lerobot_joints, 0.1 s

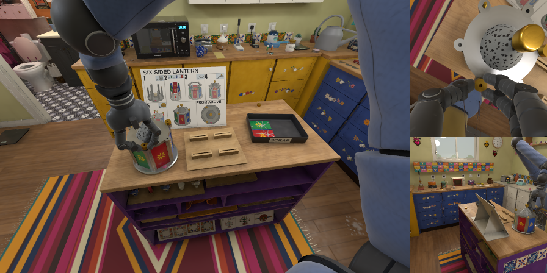R joints 136 6 -113 123 -54 23 -91, 542 120 168, 12 -1 -99, 45 -89 6, 12, tips 0 -17 176, 15 17 178, -15 16 177. Torso joints 573. Camera 136 -18 554, 72 -13 -68, -18 -98 0
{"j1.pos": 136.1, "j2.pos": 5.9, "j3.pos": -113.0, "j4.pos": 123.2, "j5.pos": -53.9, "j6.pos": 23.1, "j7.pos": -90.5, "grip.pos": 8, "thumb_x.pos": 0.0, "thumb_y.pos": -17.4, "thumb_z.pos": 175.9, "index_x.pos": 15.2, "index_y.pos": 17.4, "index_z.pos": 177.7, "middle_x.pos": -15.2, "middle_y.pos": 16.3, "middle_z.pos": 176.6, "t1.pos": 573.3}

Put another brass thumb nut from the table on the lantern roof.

{"j1.pos": 134.4, "j2.pos": 6.2, "j3.pos": -111.4, "j4.pos": 123.0, "j5.pos": -56.5, "j6.pos": 22.4, "j7.pos": -66.8, "grip.pos": 0, "thumb_x.pos": 0.0, "thumb_y.pos": -11.6, "thumb_z.pos": 173.9, "index_x.pos": 15.2, "index_y.pos": 11.5, "index_z.pos": 175.5, "middle_x.pos": -15.2, "middle_y.pos": 11.5, "middle_z.pos": 175.2, "t1.pos": 573.1}
